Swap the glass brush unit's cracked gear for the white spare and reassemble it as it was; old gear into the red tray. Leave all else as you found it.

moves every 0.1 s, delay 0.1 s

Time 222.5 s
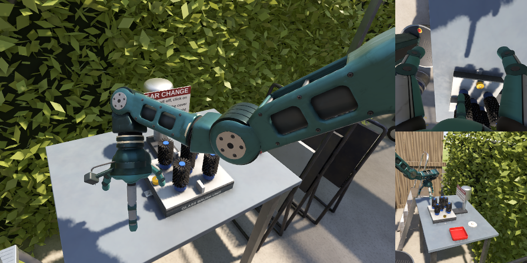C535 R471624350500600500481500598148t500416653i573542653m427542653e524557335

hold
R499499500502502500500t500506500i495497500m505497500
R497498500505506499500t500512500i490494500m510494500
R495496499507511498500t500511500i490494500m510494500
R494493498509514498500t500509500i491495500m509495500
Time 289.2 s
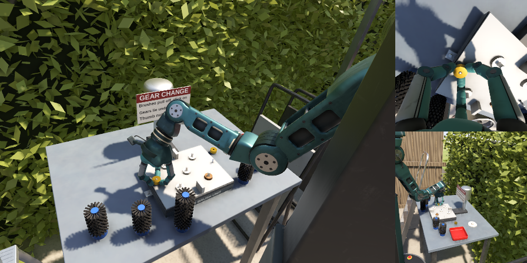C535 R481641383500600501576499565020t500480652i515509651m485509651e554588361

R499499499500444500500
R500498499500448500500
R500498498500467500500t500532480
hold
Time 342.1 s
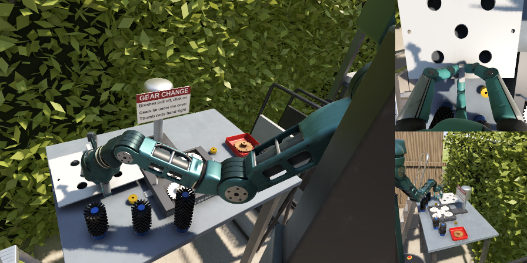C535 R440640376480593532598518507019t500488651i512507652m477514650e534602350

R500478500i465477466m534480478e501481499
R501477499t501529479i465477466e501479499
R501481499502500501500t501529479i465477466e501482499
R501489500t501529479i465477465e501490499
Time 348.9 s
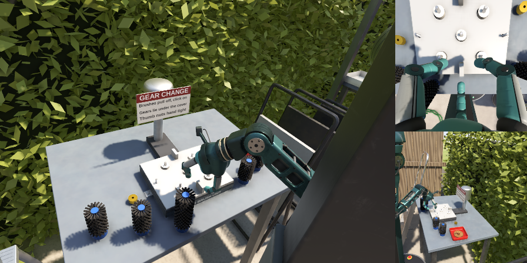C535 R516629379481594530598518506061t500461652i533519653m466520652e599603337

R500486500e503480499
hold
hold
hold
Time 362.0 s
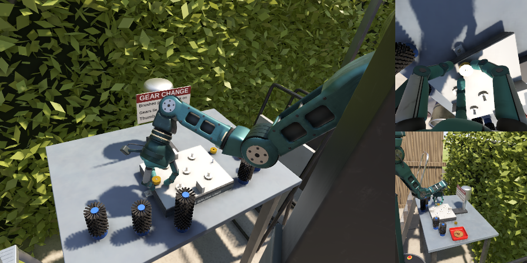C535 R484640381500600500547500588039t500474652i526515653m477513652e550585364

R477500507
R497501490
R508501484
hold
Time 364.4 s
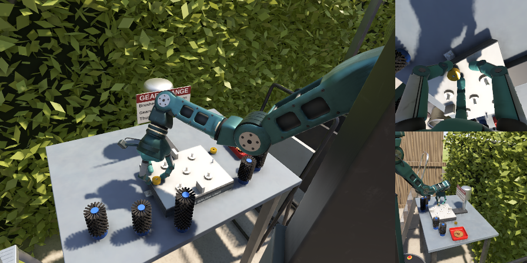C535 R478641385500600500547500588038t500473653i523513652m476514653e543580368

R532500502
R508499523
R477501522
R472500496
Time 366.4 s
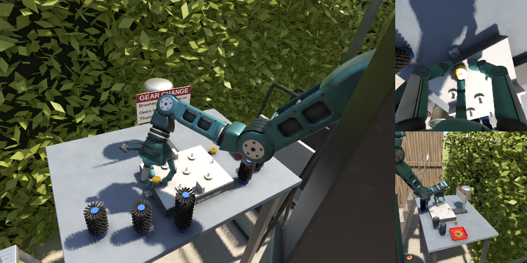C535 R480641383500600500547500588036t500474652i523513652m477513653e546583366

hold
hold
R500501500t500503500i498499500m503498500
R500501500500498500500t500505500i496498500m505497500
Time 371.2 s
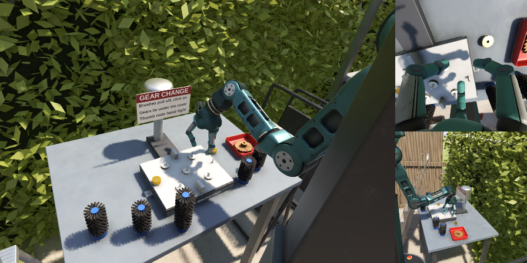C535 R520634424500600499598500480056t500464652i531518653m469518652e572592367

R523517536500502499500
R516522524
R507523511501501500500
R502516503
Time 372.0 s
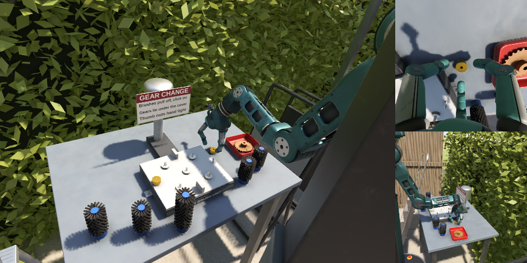C535 R531644439500600500597500477056t500464652i531518653m469518652e574590374

hold
R501500499
R501499499
R501499499
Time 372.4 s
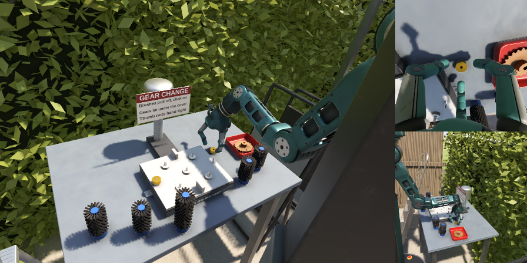C535 R531645439500600500597500477056t500464652i531518653m469518652e574590374

hold
hold
hold
R500507500t500504500i495497500m503498500
R500513499
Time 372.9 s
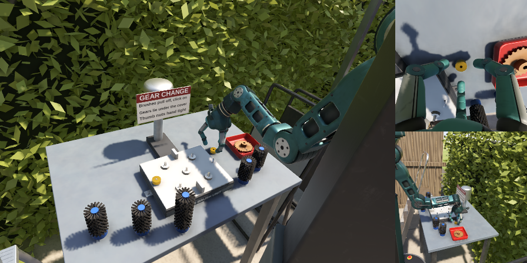C535 R531645439500600500597500477055t500464652i531518653m469518652e574590374

R500516499t500504500m503498501
R500515499t500504501i495497500m503498501
R500509500t500504500m504498500
Rt500505500i495497500m505497500
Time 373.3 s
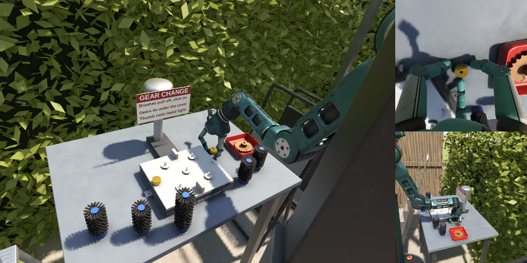C535 R531651438500600500597500477044t500470653i525515653m473516653e574590374

Rt500506500i495497500m505497500
Rt500505500i495497500m504497500
Rt500505500i495497500m505497500
Rt500505500i495497500m505497500
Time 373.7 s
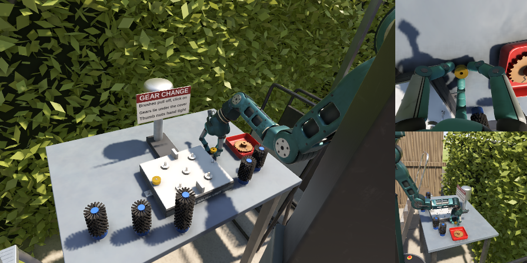C535 R531651439500600500597500477031t500477653i519511653m478513653e574590374

Rt500505500i495497500m505497500
Rt500503500i498499500m505497500
Rt500504498i495497497m505497497
Rt500509495i487493493m512493493
Rt500515492i481489488m518489489
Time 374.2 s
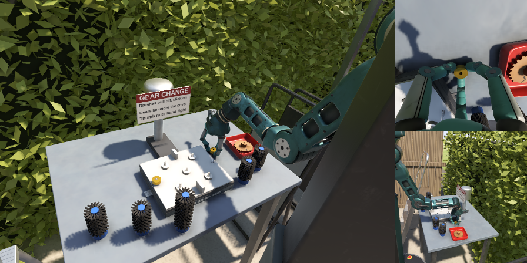C535 R531651439500600500597500477024t500480653i517510653m482511653e574590374

R500499500i481489488m519489489
R500492500i481489489
R500485500i482490490
R500482500
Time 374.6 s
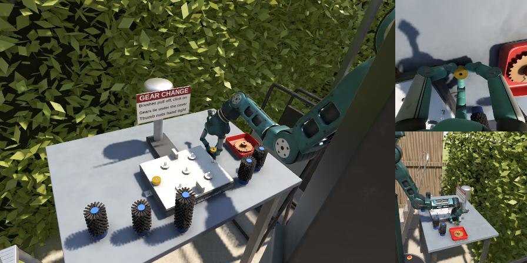C535 R531650438500600500597500477021t500481652i515509652m482510652e574590374

R500483500
R500489500
hold
hold
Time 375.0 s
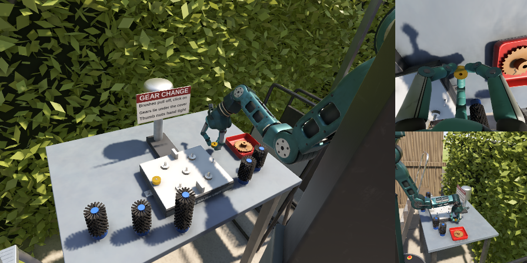C535 R531644439500600500597500477021t500481652i515509652m482510652e574590374

hold
R500498495500495500500
R499495490500490500500
R498493485500486500500
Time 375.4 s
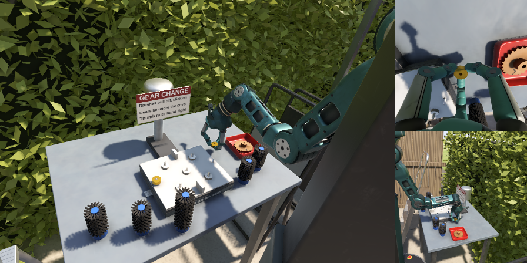C535 R531643436500600500599500484021t500481652i515509652m482510652e574590373

R498491483500484500500
R498491481500482500500
R498491481499482500500
R498491480499482500500
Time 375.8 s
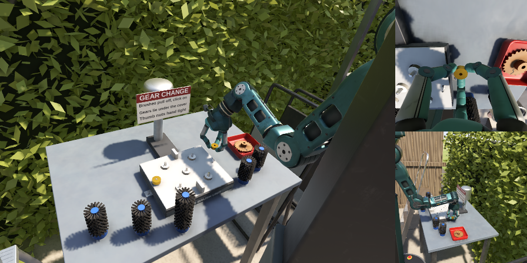C535 R530639430500600501600500506021t500481652i515509652m482510652e575591371

R498491481500482500500
R498491481500481500500
R498491481499481500500
R498491480499482500500
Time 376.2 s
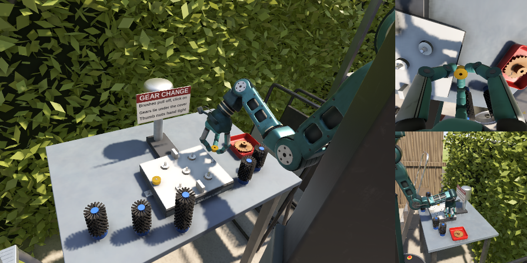C535 R529636422500600501594500533021t500481652i515509652m482510652e574592369

R498492481500483500500
R498495482499483499500
R499500485499485499500
R499507491500491500500
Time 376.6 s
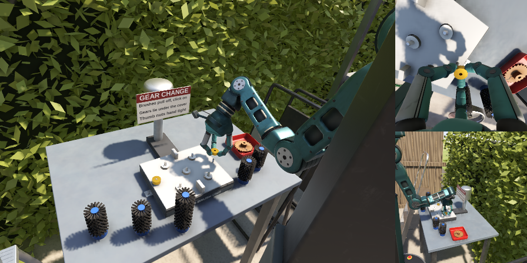C535 R528633414500600500583500556021t500481652i515509652m482510652e574592368

R500512497
R500512500
R500509500
R501505500
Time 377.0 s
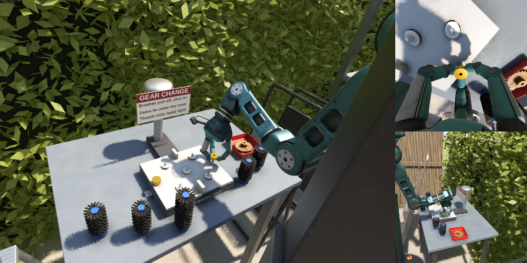C535 R528637412500600500580500560021t500481652i515509652m482510652e574593366

hold
hold
hold
R500504500
R500507500500501500500
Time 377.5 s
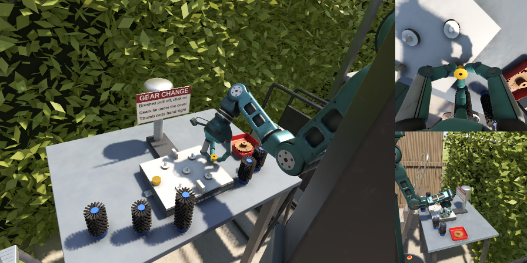C535 R528638412500600500580500560021t500481652i515509652m482510652e574593366

R500507499500508500500
R500504500500515500500
R501502500500519500500
R501501500500520500500
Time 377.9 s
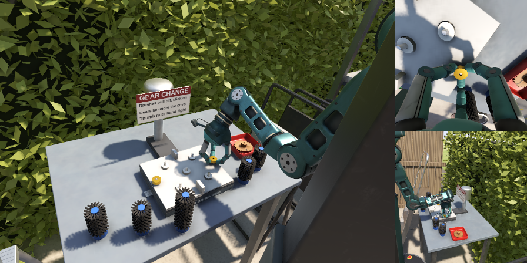C535 R528641412500600500589500545021t500481652i515509652m482510652e576594363

R501501500500520500500
R501501500500519500500i482491490m519489489
R501501500500512500500
R501501500500505500500
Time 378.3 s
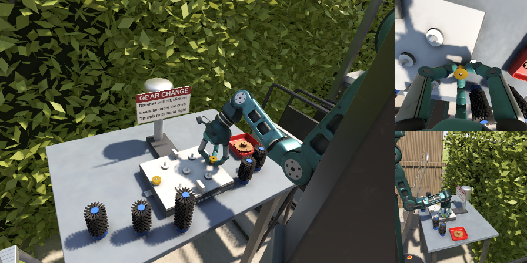C535 R528641412500600500597500522021t500481652i515509652m482510652e577595360

hold
Ri482491490
Rt500510495i486493493m515491492
R501499499t500503499i495498498m505497498
R501497498t500499500i501500500m499500500
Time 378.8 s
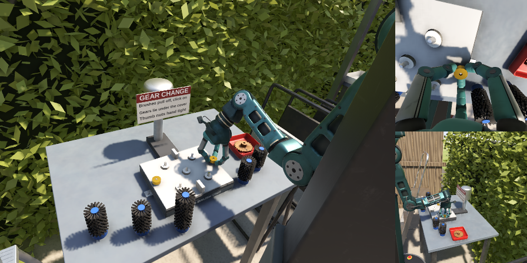C535 R528641412500600500598500521022t500481652i515509652m482510652e578595360

Rt500499500
R500498499500497500500t500499500i501501500m498501500
R500498499500485500500t500498499i501501499
R501499502500475500500t500496500i504503500m496502500
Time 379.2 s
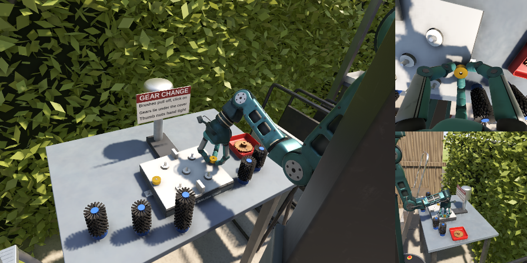C535 R528640412500600500597500524027t500478652i518511653m481511652e578595359

R501500514500481500500t500495500i505503499m497502500
R498500521500492500500i504502500
R487500499
R482500472
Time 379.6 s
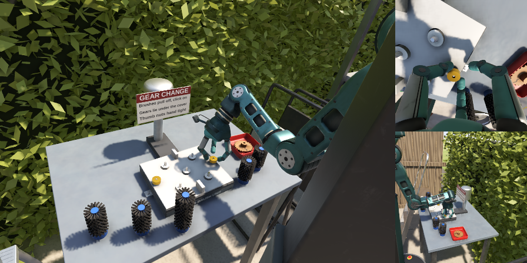C535 R528640417500600500589500545036t500473652i523513652m477513652e575593367

R505499469
R531500488m506497498
R521501517m502499500
R494501533i495497499
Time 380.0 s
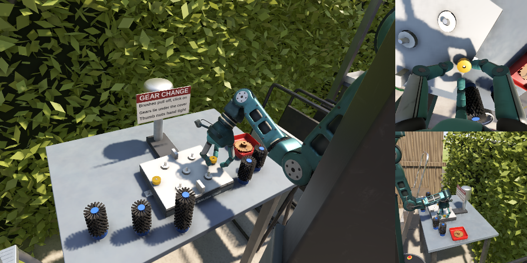C535 R532640409500600501589500545039t500473652i525515653m477513652e578595360

R474500512t500501500i498499500
R475501479t500505499
R504500471
R531500488m505497498
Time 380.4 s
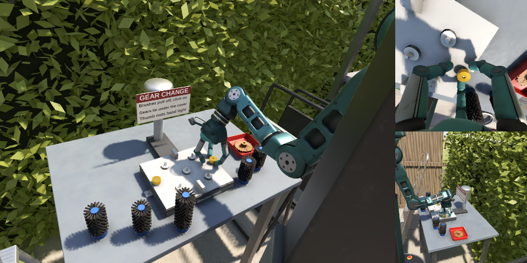C535 R524640410500600500589500546038t500473652i523513652m475515653e574593364

R521500516
R494501532
R474500512
R474501480m499500501
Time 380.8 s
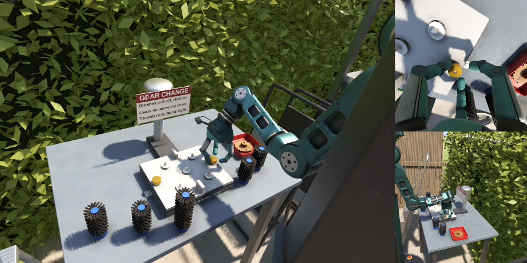C535 R527640415500600500589500545037t500473653i523513653m476514652e574593366

R503500472t500501500
R531500488m505497499
R522500516
R494501532m501500500
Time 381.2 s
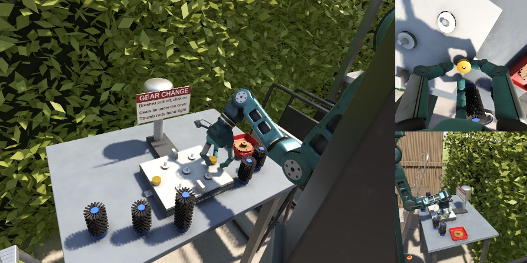C535 R532640409500600500589500545038t500474652i525514653m477513653e578595360

R474500512
R474501481
R503500472
R531499487m505497498
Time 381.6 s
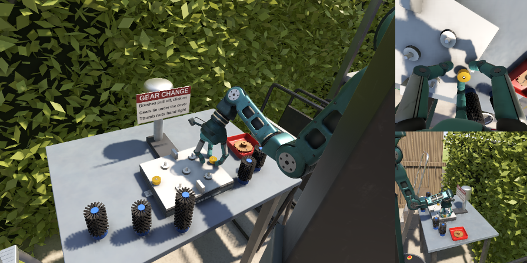C535 R524640411500600500589500546039t500473653i523513653m474515654e574593364

R522500515m502499499
R494501532
R474500512
R474501482
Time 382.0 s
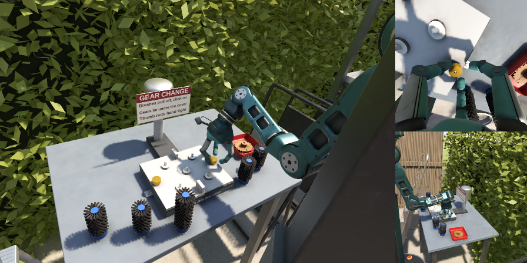C535 R529640416500600501589500545038t500471653i523513653m477513652e576593365

R503501473
R531499488m505497499
R522499515m502499500
R494501532
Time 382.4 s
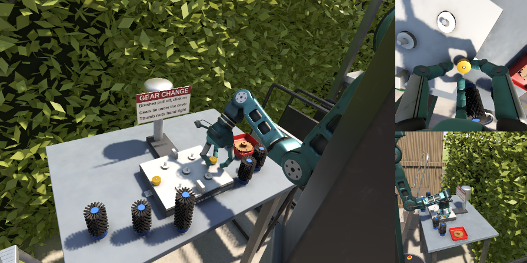C535 R532640409500600500589500545038t500474653i525514653m477513652e578595360

R474501512
R474501481
R503500472
R531499488
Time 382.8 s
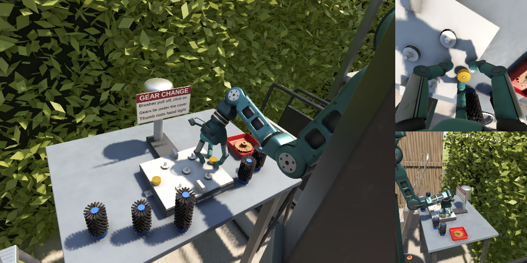C535 R524641410500600500589500546038t500473653i523513653m475515653e574593364

R522500516
R496501533
R486500519
R491501493
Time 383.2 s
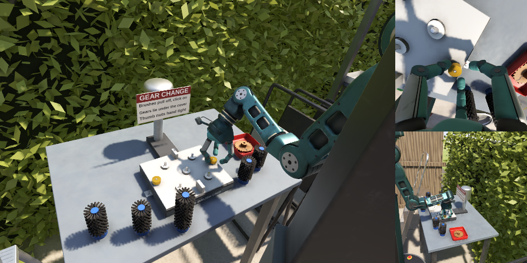C535 R529640416500600501589500545038t500470653i523513653m477513653e576593365

R497501483
hold
R502498497
hold
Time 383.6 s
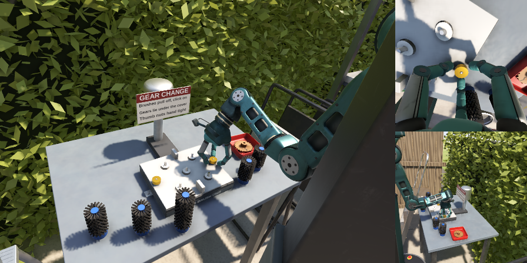C535 R528640411500600501589500545036t500474653i523513653m477513653e576594363

R499501505
R499501516
R498500521
R489499497
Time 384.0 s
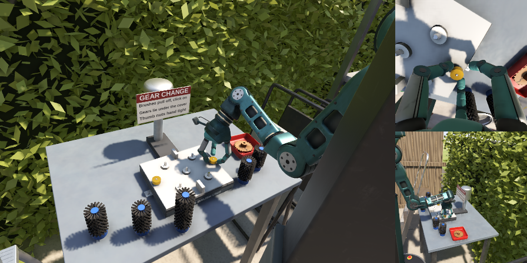C535 R528641416500600500589500545036t500474653i523513653m477513653e575593365

R483500471
R505500470
R530500489m504497498
R521501516
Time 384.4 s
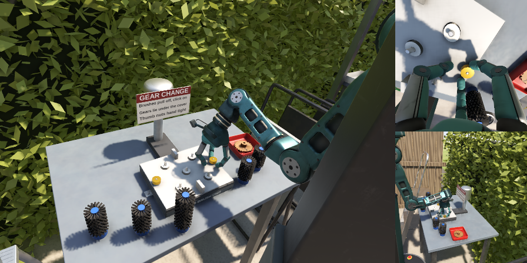C535 R528640409500600501589500546039t500474653i526515654m477513653e576594361

R495501532
R475499512m499500500
R475500481
R503501472
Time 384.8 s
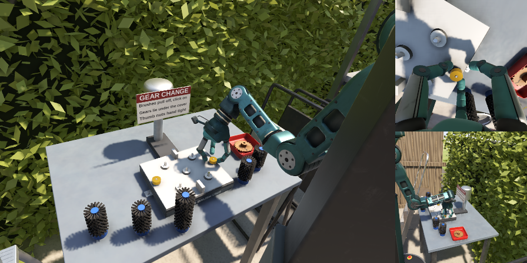C535 R526641414500600500589500545040t500473653i523513653m473515653e574593366

R530499487m505497499
R521499515
R494500531
R474500512
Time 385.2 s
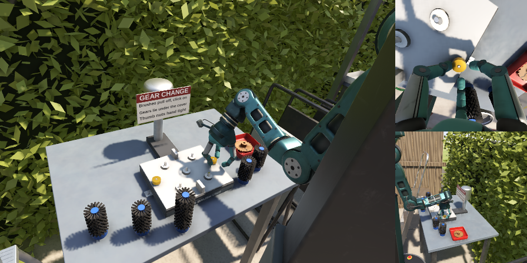C535 R531641412500600499589500546039t500471653i523513653m477513652e578594361

R472500485
R503502474
R530499488
R522499514
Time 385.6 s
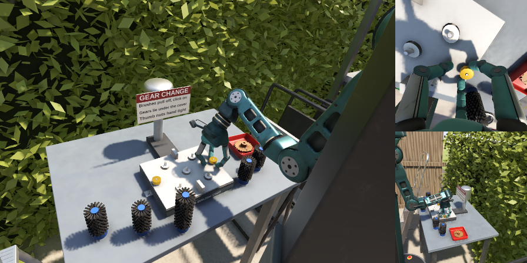C535 R528641409500600501589500546039t500473653i525515653m476514653e576594361

R496500532
R486500519
R489500499
R496502485t500504499
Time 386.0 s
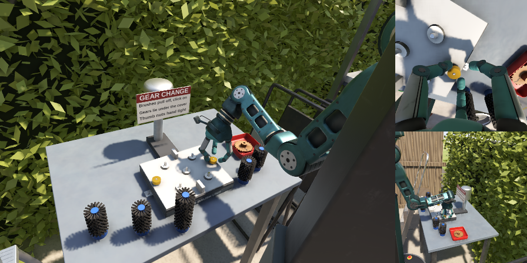C535 R529641415500600500589500546037t500472653i523513653m477513652e575593366

Rt500501500
R502498496
Rt500499500
Rt500503500i497498500m502499500
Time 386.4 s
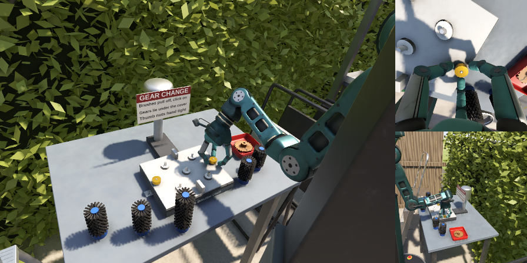C535 R528640411500600501589500545036t500474653i523513653m477513652e576594363

R498502502t500505500i495497500m504498500
R499502501500498500500t500505500m504498500
R500500499500490500500t500505500i495497500m504497500
R501499499500483500500t500505500i495497500m504497500
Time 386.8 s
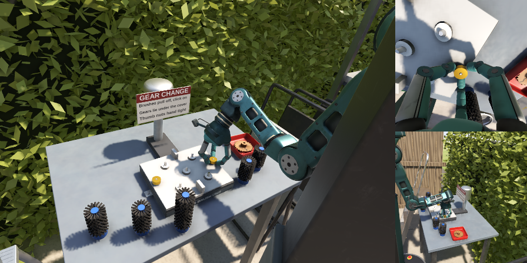C535 R528641412500600500588500548027t500479653i518511653m480511653e576594363

R501500499499487500500t500501500i495497500m505497500
R500501500499498500500t500508496i491495495m508495496
R501501500500517500500t500520489i476486484m523487485
R501500500500535500500t500531481i465480471m535480472
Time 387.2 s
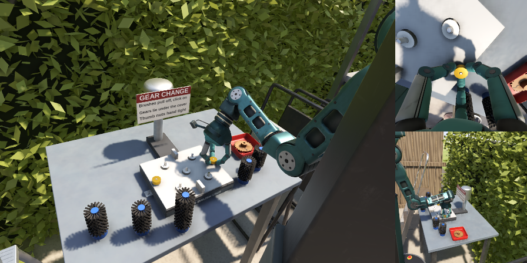C535 R528641412500600500582500557023t500480653i516509653m482510653e575593365

R501500499500544500500t500533479i462478467m538478468
R501499499500545500500
R501499499500546500500t500531480i463479468
R501499499500546500500
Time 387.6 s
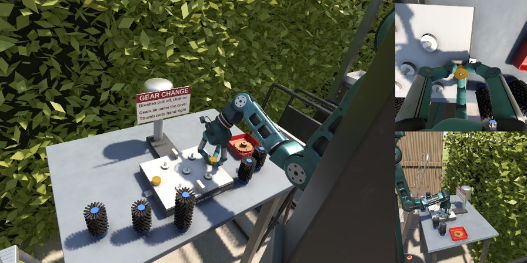C535 R528641412500600500600500500020t500482652i515509652m483510652e579595358

R501499498501547500500m538478468
R500499498501544501500
R499499498501529501500
R499498499
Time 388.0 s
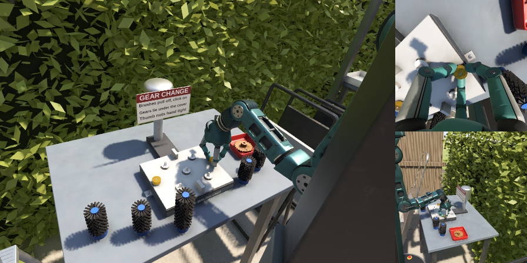C535 R528641412500600499582499443020t500480652i515508652m484509652e581596351

Ri464479469m535480470
hold
Rt500526486i472483479m527484480
R498499501t500509497i489494495m510494495
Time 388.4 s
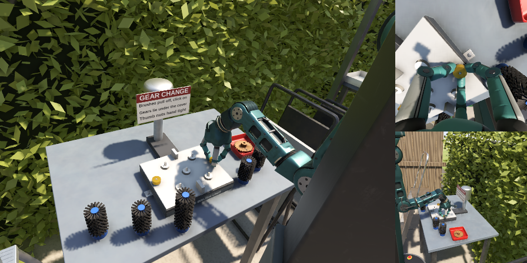C535 R529641411500600500580500441020t500480652i514508652m485509651e582597350

R498500501t500499500i501500500m500500501
Rt500499500m499500500
Rt500498499i501500499m499501499
Rt500498499i501501499m499501499
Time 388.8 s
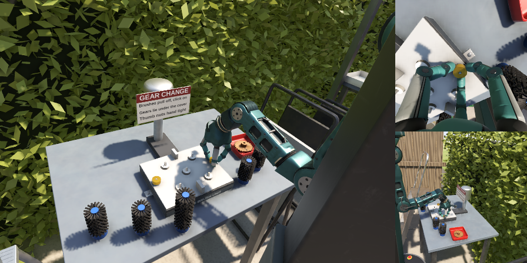C535 R528641412500600500580500439025t500477653i517510652m483510652e582597350

Rt500495500i506503500m495503500
Rt500489500i513507500m488507500
R500499500t500485501i516509501m483510500
R500496500t500483500i516509500m483510500
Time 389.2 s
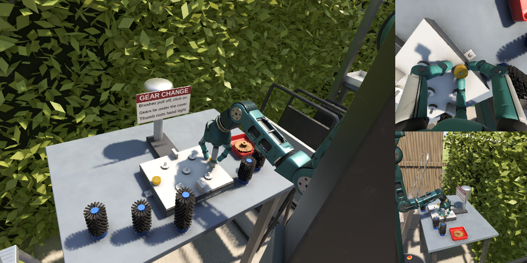C535 R528641412500600500579500439043t500469652i525514652m475514652e582597350

R500490500t500487500i513507500m487507500
R501481501t500493500
R504473501
R514467503
